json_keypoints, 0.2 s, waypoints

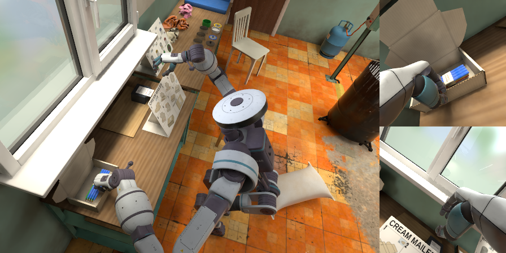R 642 -298 395, 41 7 -91, 89 16 42, 31, tips 22 32 153, 30 84 155, 6 84 155. L 694 346 67, 0 -1 -100, -100 -9 0, 0, tips 21 -45 154, 30 -65 154, 5 -66 155. Base. Camera 272 814 1328, 7 -64 -77, -95 -27 13
{"right": {"points": [592.1, -307.0, 503.3, 619.0, -302.4, 383.7, 664.8, -294.1, 405.3], "thumb": [21.7, 32.0, 153.5], "index": [29.5, 83.9, 154.9], "middle": [6.1, 83.8, 154.5]}, "left": {"points": [693.4, 347.2, 187.5, 683.7, 345.5, 67.4, 704.0, 347.3, 67.5], "thumb": [21.4, -45.0, 153.5], "index": [29.9, -65.2, 154.2], "middle": [5.4, -66.3, 155.3]}, "base": [0.0, 0.0, 0.000]}

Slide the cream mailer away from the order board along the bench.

{"right": {"points": [591.4, -306.9, 503.7, 618.5, -302.3, 384.1, 664.0, -294.1, 405.6], "thumb": [21.8, 32.1, 153.5], "middle": [6.1, 83.8, 154.2]}, "left": {"points": [693.0, 347.3, 187.5, 683.5, 345.6, 67.4, 703.4, 347.4, 67.5], "thumb": [23.4, -65.6, 145.5], "index": [28.9, -53.7, 148.7], "middle": [6.5, -56.3, 150.2]}, "base": [-16.4, -2.8, 0.000]}
